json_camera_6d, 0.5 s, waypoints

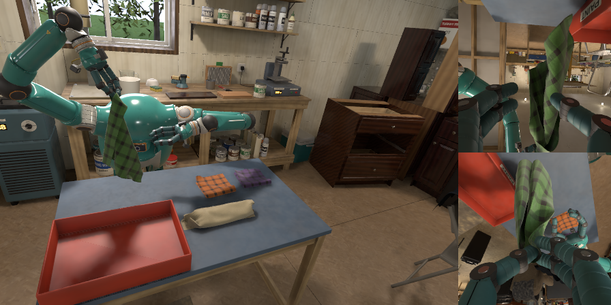R -380 -192 827, 39 84 36, 4 -41 91, 0, tips 0 -4 142, 12 8 145, -12 8 145. L -289 -50 991, -88 31 -35, 47 45 -76, 40, tips 0 28 144, 12 -29 146, -12 -29 146. Base. Camera 689, 11 -88 -46
{"right": {"position": [-0.380, -0.192, 0.827], "rotation": [-0.918, 0.345, 0.195, 0.039, -0.409, 0.912], "gripper": 0.000, "thumb": [0.000, -0.004, 0.142], "index": [0.012, 0.008, 0.145], "middle": [-0.012, 0.008, 0.145]}, "left": {"position": [-0.289, -0.050, 0.991], "rotation": [0.081, 0.838, 0.540, 0.467, 0.447, -0.763], "gripper": 0.040, "thumb": [0.000, 0.028, 0.144], "index": [0.012, -0.029, 0.146], "middle": [-0.012, -0.029, 0.146]}, "base": [0.000, 0.000, 0.000]}

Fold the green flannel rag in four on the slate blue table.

{"right": {"position": [-0.377, -0.192, 0.826], "rotation": [-0.915, 0.324, 0.242, 0.100, -0.399, 0.912], "gripper": 0.000, "thumb": [0.000, 0.011, 0.134], "index": [0.012, -0.007, 0.138], "middle": [-0.012, -0.005, 0.139]}, "left": {"position": [-0.298, -0.055, 0.986], "rotation": [0.053, 0.850, 0.525, 0.468, 0.443, -0.764], "gripper": 0.040, "thumb": [0.000, 0.029, 0.146], "index": [0.012, -0.028, 0.146], "middle": [-0.012, -0.028, 0.146]}, "base": [0.000, 0.000, 0.000]}
